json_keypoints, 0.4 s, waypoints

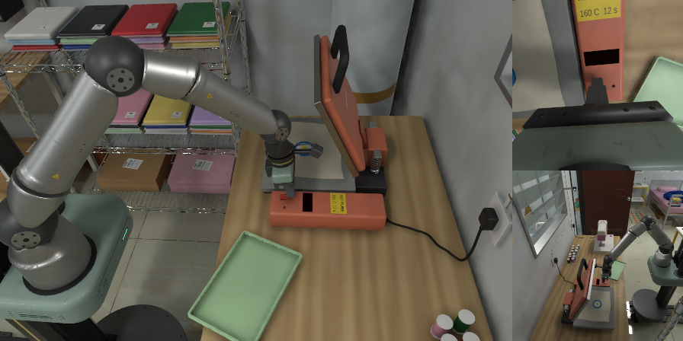R 560 254 867, 15 0 -99, 0 -100 0, 0. Camera 593 -431 1644, -12 70 -71, 99 10 -7
{"arm": {"points": [541.9, 254.2, 985.1, 560.5, 264.1, 866.5, 560.4, 244.1, 866.5]}}

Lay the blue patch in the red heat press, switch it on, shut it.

{"arm": {"points": [541.8, 254.1, 973.8, 560.4, 264.0, 855.3, 560.3, 244.0, 855.3]}}
